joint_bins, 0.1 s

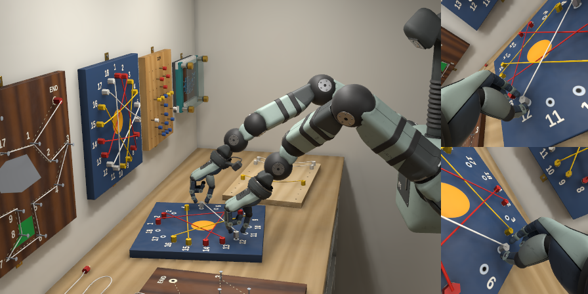R joints 124 9 29 73 21 -13 -22, 676 -124 870, 3 4 -100, 99 16 4, 9, tips 13 24 105, 13 56 105, 5 36 61, -8 34 55. L joints 135 6 41 103 45 3 11, 557 82 871, 3 -3 -100, -99 -16 -3, 9, tips 13 -24 104, 13 -55 106, 5 -36 62, -8 -34 55. Torso joints 601. Base. Camera 453 1466 1482, 10 -96 -27, -99 -10 -1

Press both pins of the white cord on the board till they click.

129 126 128 128 130 128 128 10 128 128 128 128 127 128 128 128 128 128 128 128 129 127 128 128 129 128 128 6 128 128 128 128 129 128 128 128 128 128 128 128 128 128 128 128
